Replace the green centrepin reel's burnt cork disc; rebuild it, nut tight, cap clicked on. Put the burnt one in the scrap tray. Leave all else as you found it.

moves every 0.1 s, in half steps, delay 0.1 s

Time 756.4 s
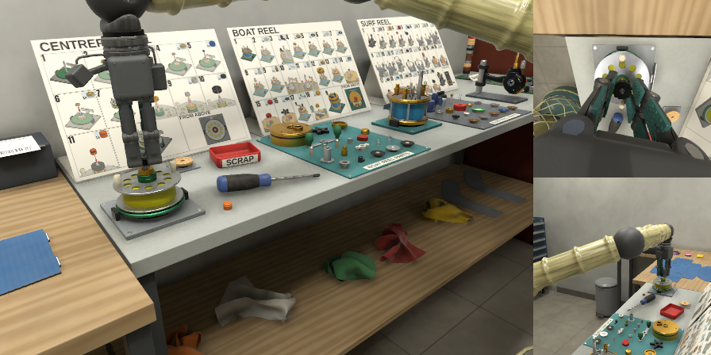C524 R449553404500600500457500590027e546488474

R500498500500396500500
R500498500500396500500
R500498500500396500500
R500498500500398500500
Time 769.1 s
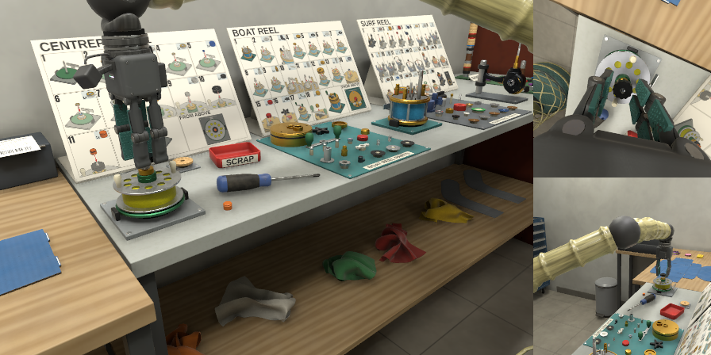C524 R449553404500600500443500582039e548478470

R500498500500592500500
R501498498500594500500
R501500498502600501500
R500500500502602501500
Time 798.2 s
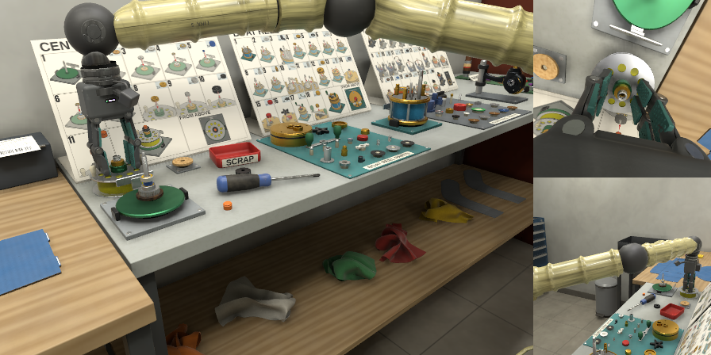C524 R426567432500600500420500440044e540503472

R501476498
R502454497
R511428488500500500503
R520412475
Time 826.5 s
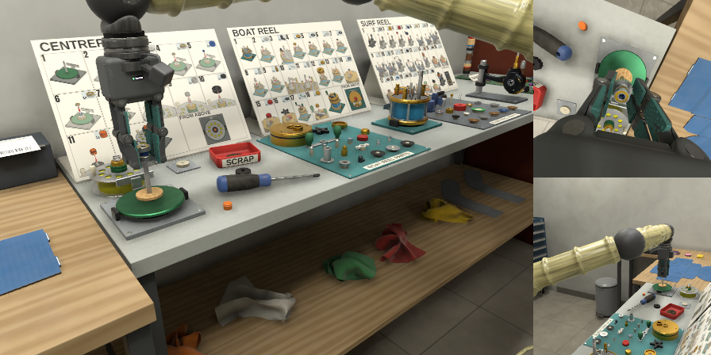C524 R449554404500600500420500440029e545489475

R501532498
R501538498
R500536500
R500526500
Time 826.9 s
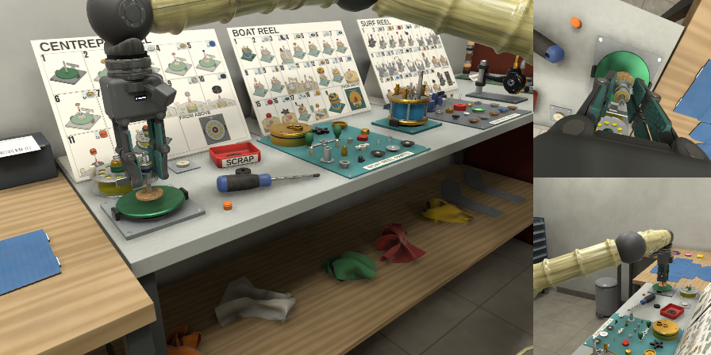C524 R449562404500600500420500440029e544492475

R500516500
R501510498
R501506498
hold
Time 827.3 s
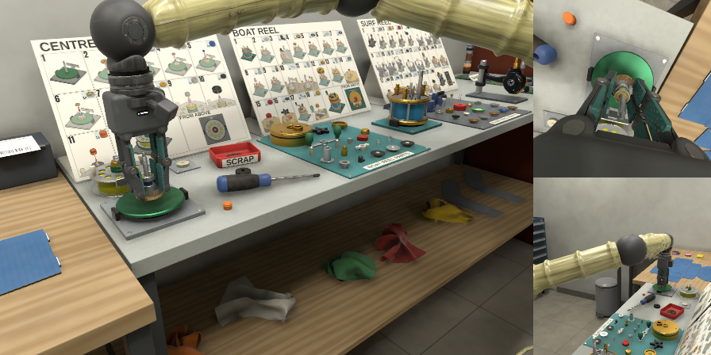C524 R449566404500600500420500440029e544494476

hold
R500502500500500500517
hold
hold
hold
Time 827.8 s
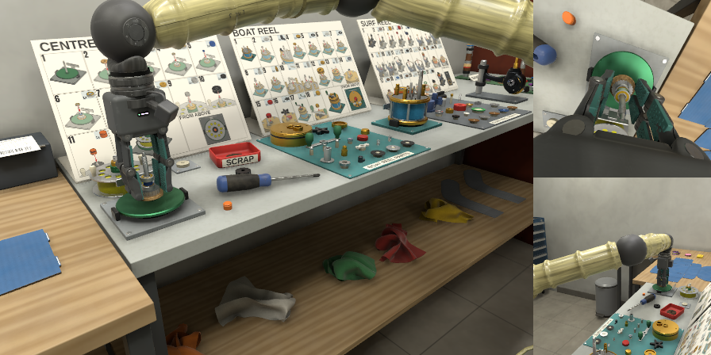C524 R449567404500600500420500440046e544494476

R501486498
R500464500
R500436500
R501416498
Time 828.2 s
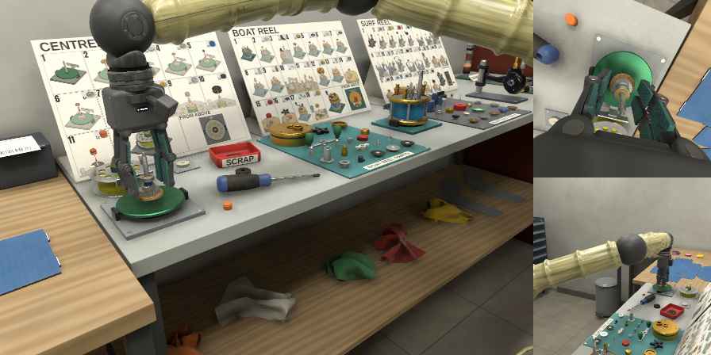C524 R448563404500600500420500440046e544493476

R492418511500500500497
R474434533
R455460556
R439482575
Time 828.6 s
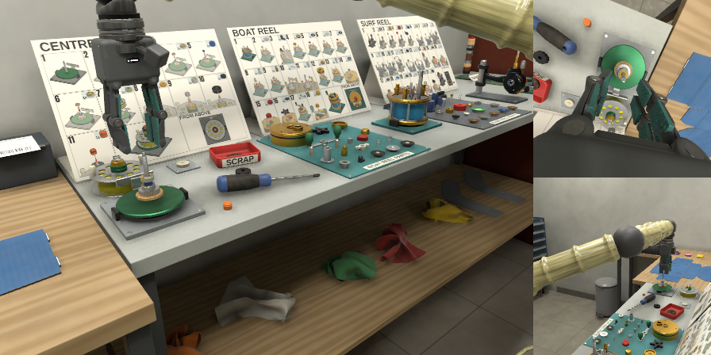C524 R446546408500600500420499440043e546486474

R435500584
R435516584
R444536571
R461554548
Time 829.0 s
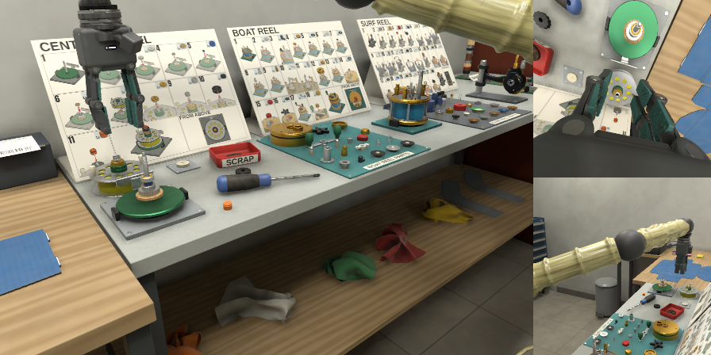C524 R432545425500600499420500440043e543491471

R477556528
R491544513
R498526503
hold
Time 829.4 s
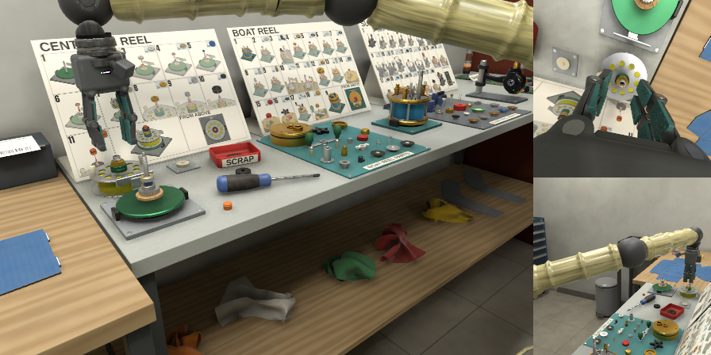C524 R426556433500600499420500440043e540498470

R500502500
hold
hold
R501522498
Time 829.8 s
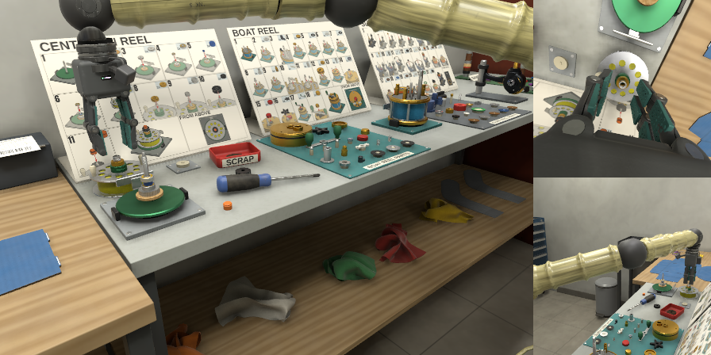C524 R426557433500600500420500440043e540499471

R501544498
R500548500
R500534500
R501516498
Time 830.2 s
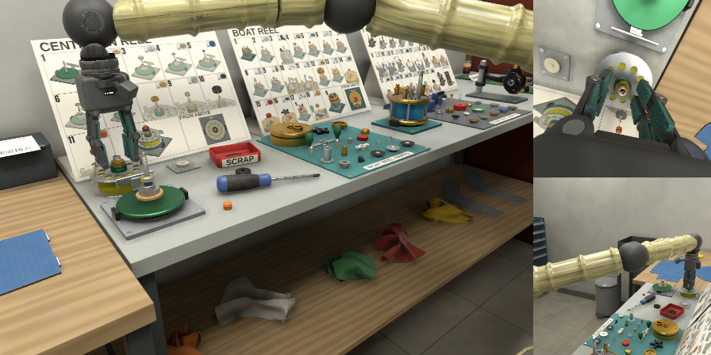C524 R426565433500600500420500440043e540502472

hold
hold
hold
R501500498500500500460
R501500498500500500460
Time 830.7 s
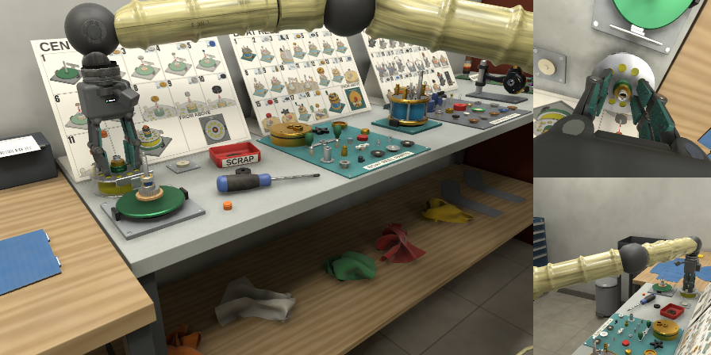C524 R426567433500600500420500440043e540503472

R500498500500500500460
R500498500500500500473
hold
hold
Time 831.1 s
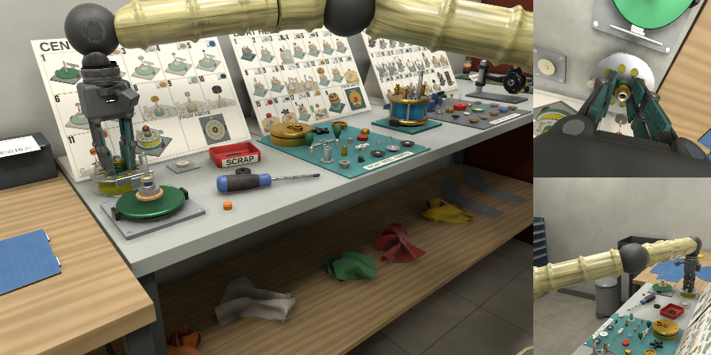C524 R426567433500600500420500440027e540503472

R501486498
R500462500
R501436498
R502414497
R509402487
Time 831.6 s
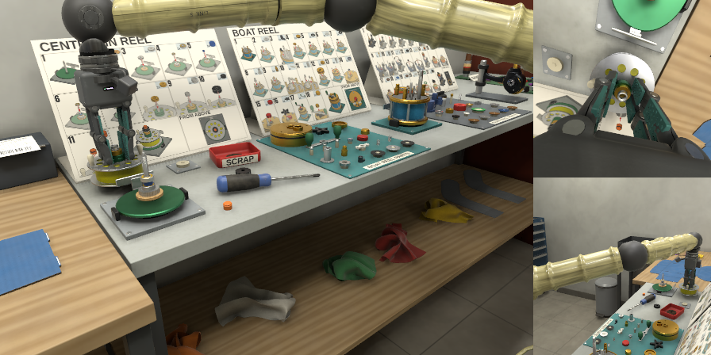C524 R426560433500600500420500441027e540500471

R520400475
R536414457
R551440436
R560466423
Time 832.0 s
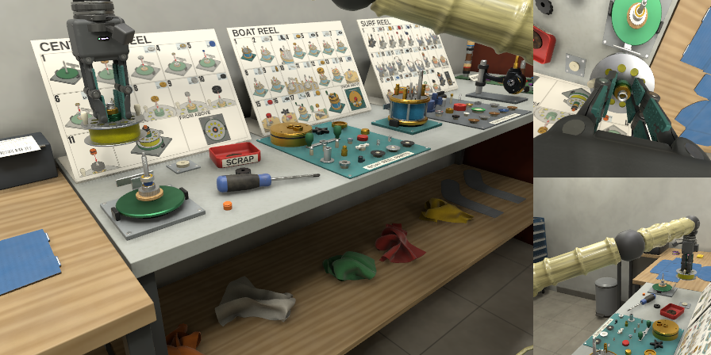C524 R431539427499600500420499440027e543490470

R565488416
R561506421
R552516434
R534532456
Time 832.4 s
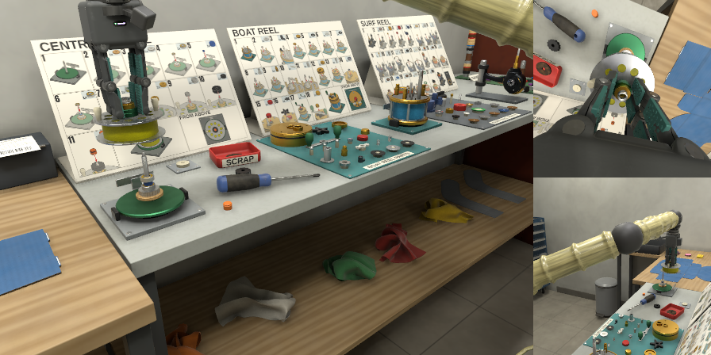C524 R444536410499600500420500440027e547483473

R514552480
R502556497
R499544502
R501522498
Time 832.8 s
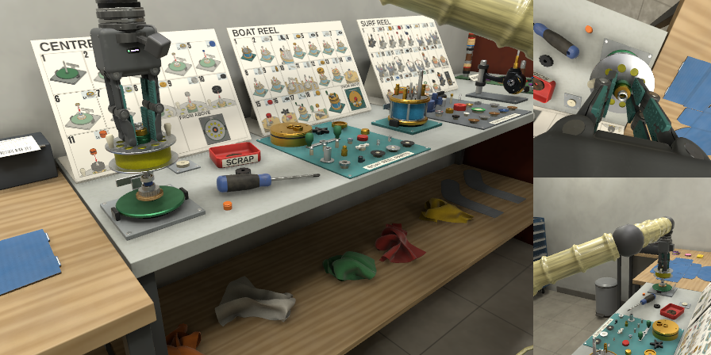C524 R448546404500600500420500440027e546486474

R502508497
hold
hold
hold
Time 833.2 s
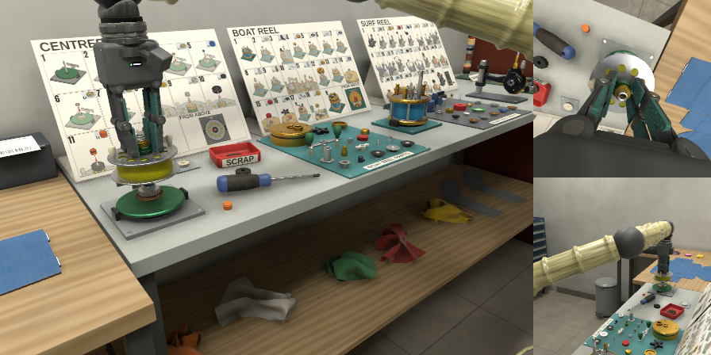C524 R449549404500600500420500440027e546487475

R500506500
R500514500
R500518500
R500516500
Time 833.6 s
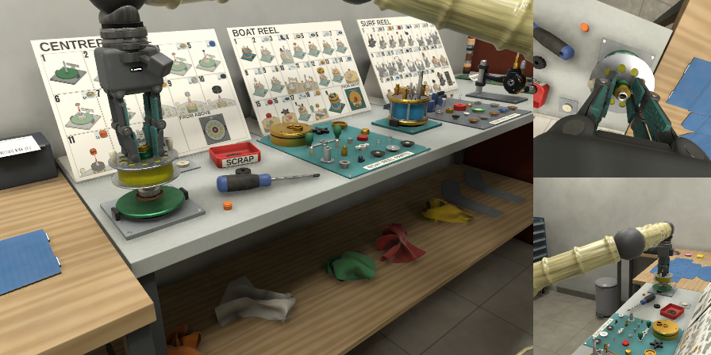C524 R449551404500600500420500440027e546488475

R500516500
R500514500
R500508500
hold
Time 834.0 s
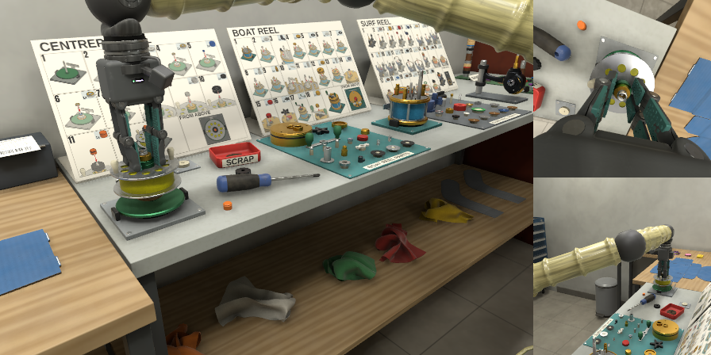C524 R448555404500600500420500440027e545490475

hold
R501514498
R501530498
R500530500
R500516500
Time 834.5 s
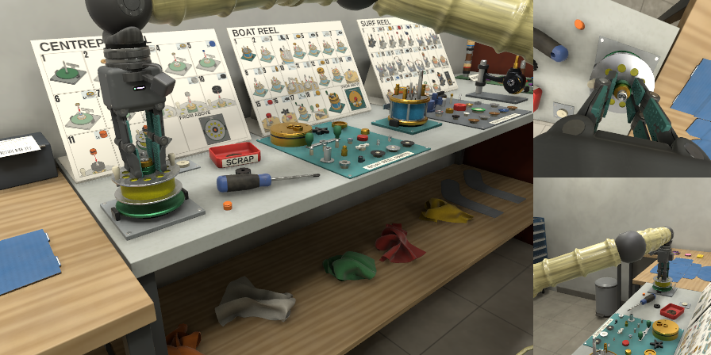C524 R449558404500600500420500440027e545491476

R501504498
hold
hold
R500502500500500500517
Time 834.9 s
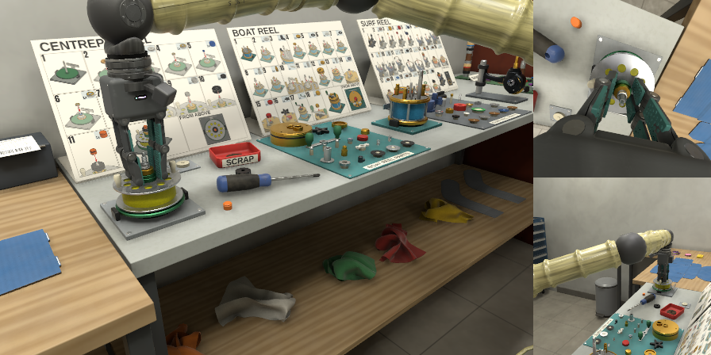C524 R449560404500600500420500440027e544492476

hold
hold
R501498498
R501494498
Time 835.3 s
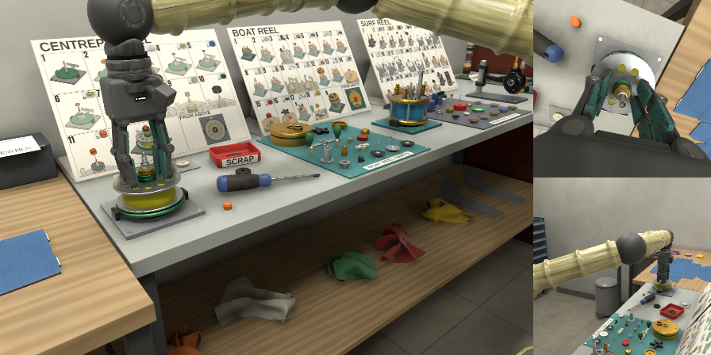C524 R448561404500600500420500440044e544493476

R500476500
R500454500
R505438503
R513434512
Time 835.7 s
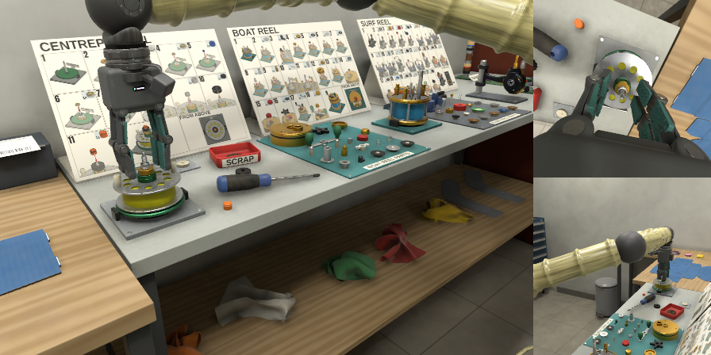C524 R448556404500600500420500440044e545490476

R535448537
R559468559
R570484574
R575494578
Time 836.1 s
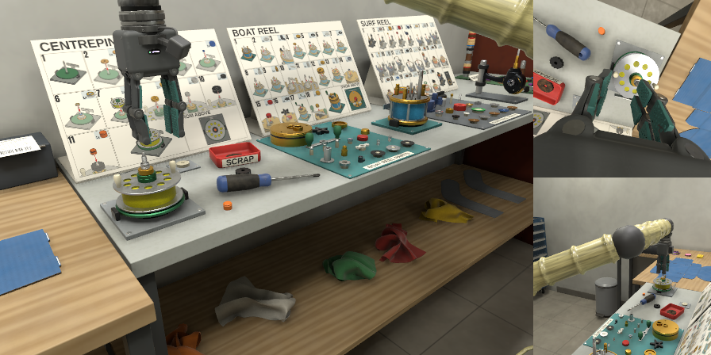C524 R456545412499600500420499440044e552484484

R576498576
R576502576
R571516576
R568534570
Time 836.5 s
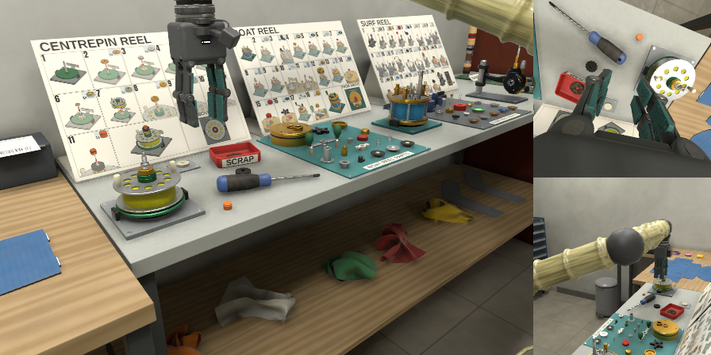C524 R472544428499600500420499440044e566483504

R554560556
R538580537
R519584518
R507572507
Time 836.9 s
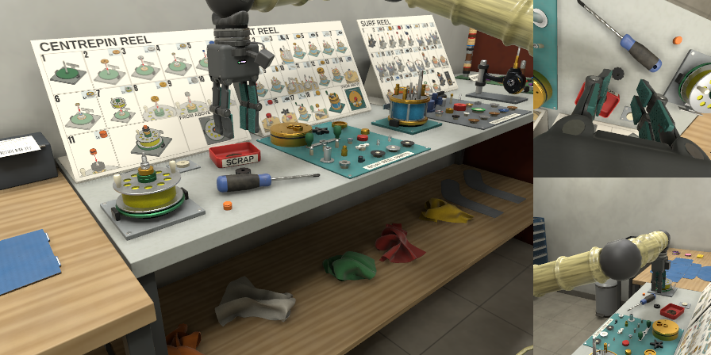C524 R484556441499600500420499440044e576489518

R503552502
R503534500
R501516498
hold
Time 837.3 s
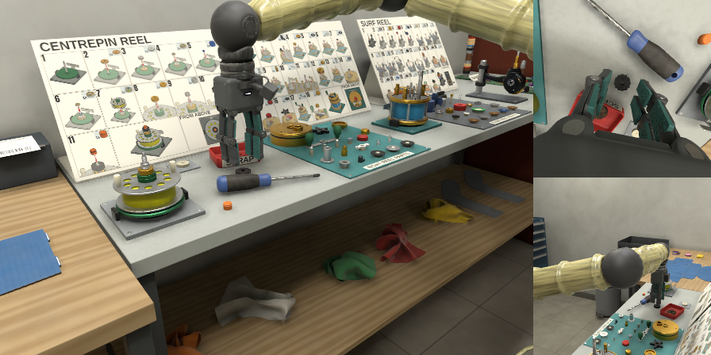C524 R485569442500600500420500440044e576493519

hold
hold
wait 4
R500514497
R500528497
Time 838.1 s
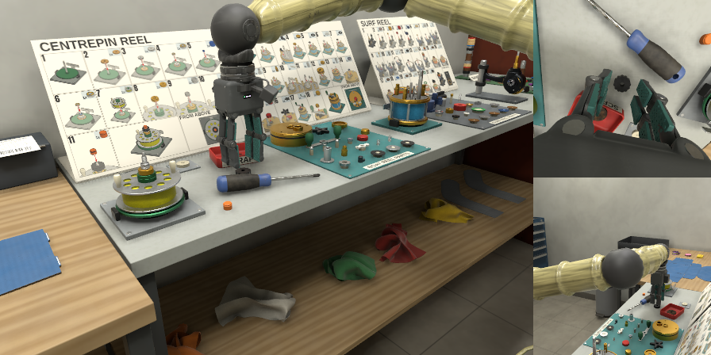C524 R485569442500600500420500440044e575493519

R500530500
R502522501
hold
R501502498
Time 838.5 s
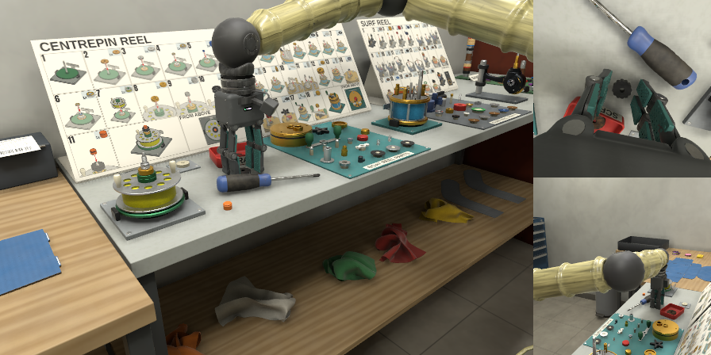C524 R485575442500600500420500440044e575496519

hold
hold
R498500499500500500460
R498500499500500500460
R501498498500500500461
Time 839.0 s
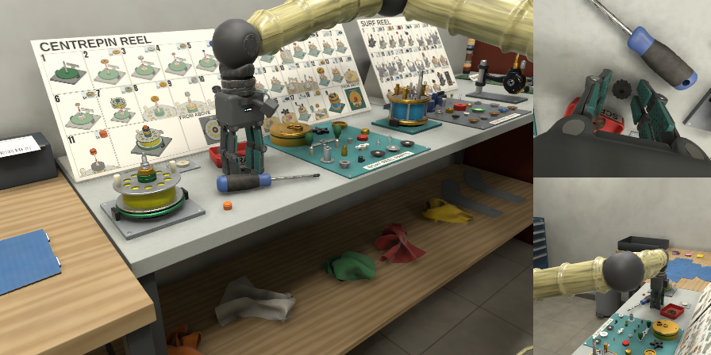C524 R485575442500600500420500440039e574496519

hold
R500496500
R500478500
R500454500
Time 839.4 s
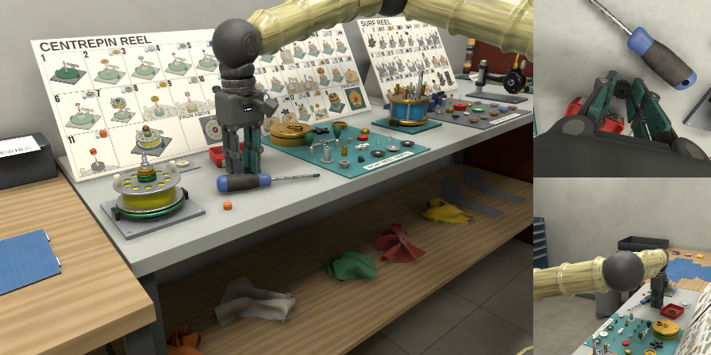C524 R485575442500600500420500440027e575496519

R500428497
R496414495501496498500
R486406485501476498500
R475408473500454500500
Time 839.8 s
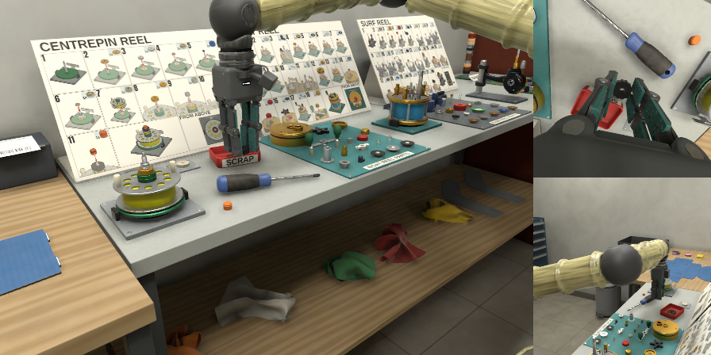C524 R485561442500600500420500439027e576490518

R456426454502444501500
R441450438502444501500
R430476426500444500500
R427492423500444500500
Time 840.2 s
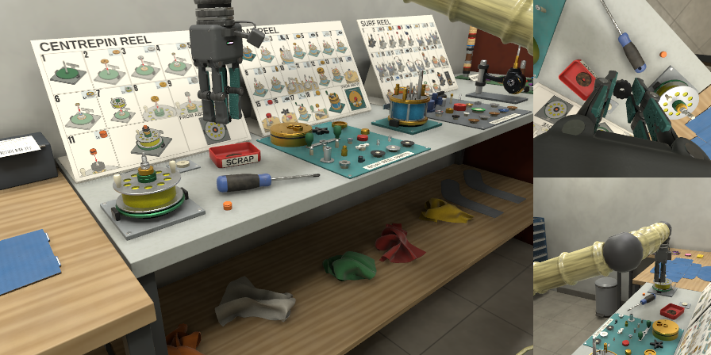C524 R476544432500600500449500414027e569484508

R427500423502446501500
R427504423500446503500
R433506428500444503500
R441508438499444502500
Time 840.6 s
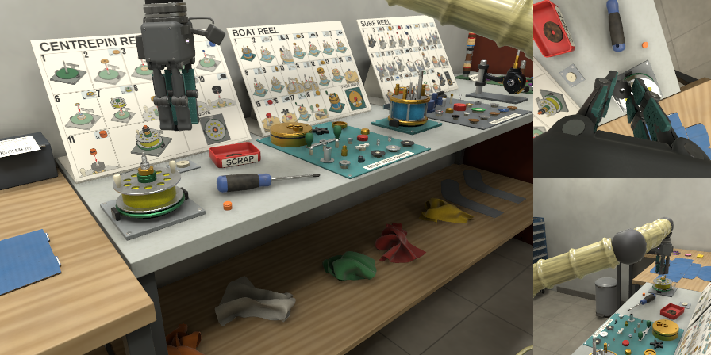C524 R459543415501600500489500401027e554487489

R455512453499444502500
R470518469500448503500
R486516485500468503500
hold
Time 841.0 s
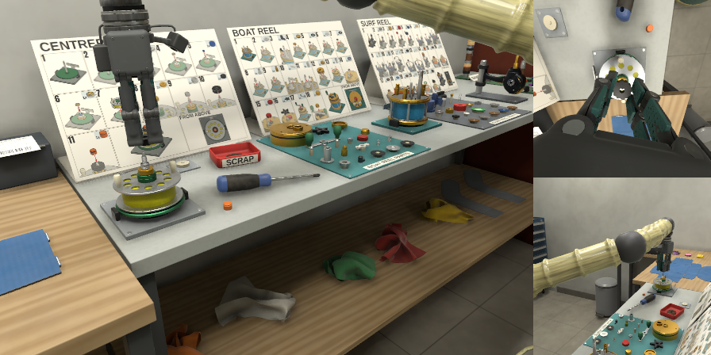C524 R449546405501600500531500405027e545491477

R500502500
hold
hold
hold
hold
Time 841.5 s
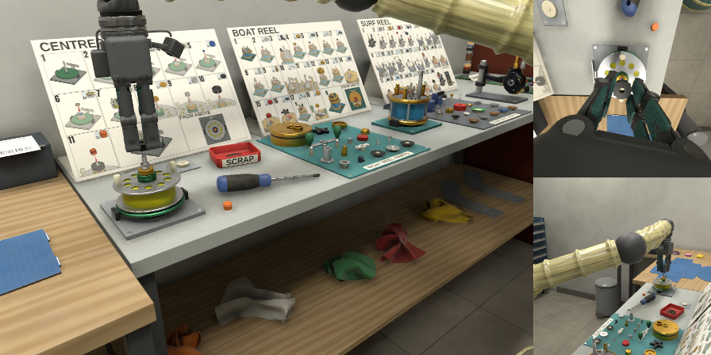C524 R449547404500600500535500406027e545492476

R502500501
hold
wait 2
R500502500
R500506500
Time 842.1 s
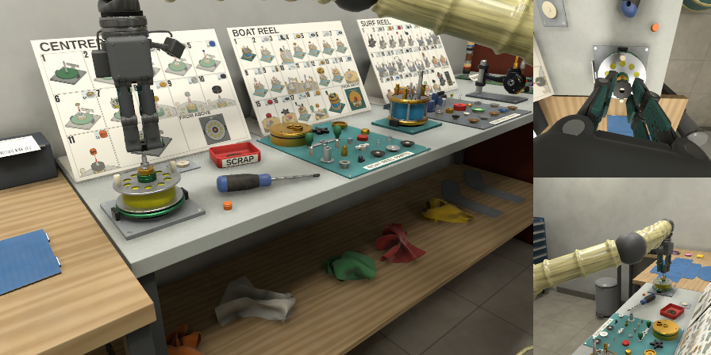C524 R449547404500600500535500406027e545492477

R500510500
R500510500
R500510500
R500510500
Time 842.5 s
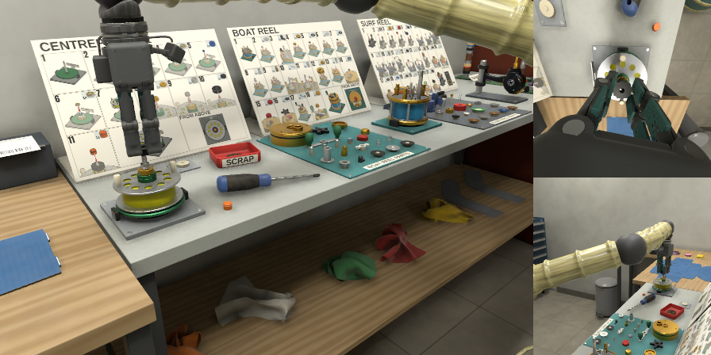C524 R449549405500600500535500406027e545493477

R501510498
R501510498
R500510500
R502514501
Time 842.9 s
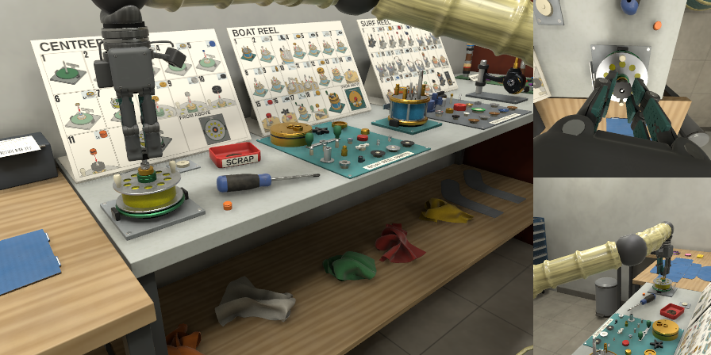C524 R449551404499600500535500406027e545493477

R502516501
R500498500500500500500
R502498501
hold
